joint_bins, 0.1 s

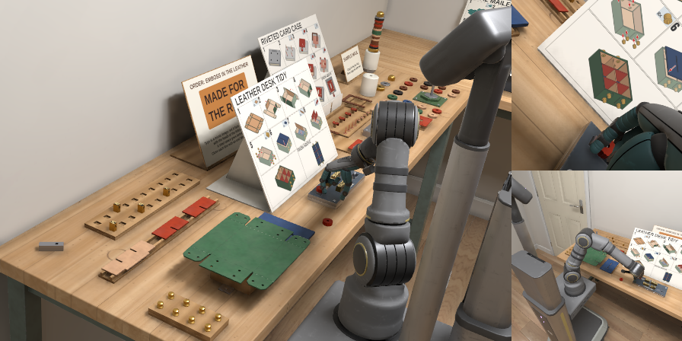R joints 46 16 -26 109 53 56 -101, 296 -339 36, 0 0 -100, 100 0 0, 23, tips 12 15 105, 13 63 105, 6 37 62. Torso joints 404. Base. Camera -196 1185 887, 38 -80 -46, -87 -48 12

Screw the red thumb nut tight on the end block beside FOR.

126 130 129 123 128 128 133 106 128 128 128 128 128 128 128 128 128 128 128 128 128
